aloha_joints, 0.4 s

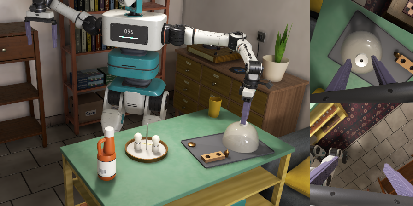R joints 30 112 -3 117 -59 105 -155, 279 -424 375, 0 0 -100, 0 -100 0, 128. L joints 82 94 -90 81 92 -83 -112, 332 637 141, 0 0 -100, 99 -16 0, 56. Torso joints 333. Base. Camera 1951 534 914, -89 -19 -42, -23 97 5
[1.431, 1.641, -1.567, 1.416, 1.604, -1.444, -1.958, 0.44, 0.516, 1.953, -0.054, 2.044, -1.035, 1.825, -2.710, 1.00, 0.333, 0.000, 0.000, 0.000]

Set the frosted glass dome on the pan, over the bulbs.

[1.420, 1.639, -1.577, 1.424, 1.606, -1.422, -1.949, 0.44, 0.516, 1.953, -0.054, 2.044, -1.035, 1.825, -2.710, 1.00, 0.333, 0.000, 0.000, 0.000]
